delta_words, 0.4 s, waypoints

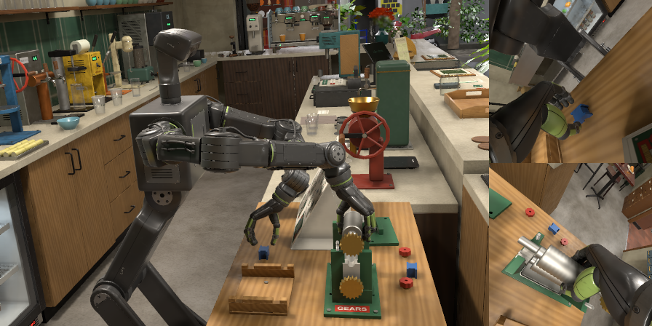R 236 597 1308, -26 97 4, 95 26 -17, 33, tips 15 24 124, 20 71 125, 4 71 125, -12 72 122, -28 88 109. L 8 714 1544, -6 97 -23, 98 1 -21, 41, tips 15 -19 124, 21 -74 125, 4 -75 125, -12 -75 122, -27 -77 109. Base. Camera 767, -2 28 96, 100 7 0

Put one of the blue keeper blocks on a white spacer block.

R left 2 down 6 away 2 tipaway 3 ccw 1 tipright 1 close 15t501533488i500478493m501489496r501493498l500500500 L left 2 down 11 cw 1 open 1t500500500m500500500r500500500l500500500 B500500500
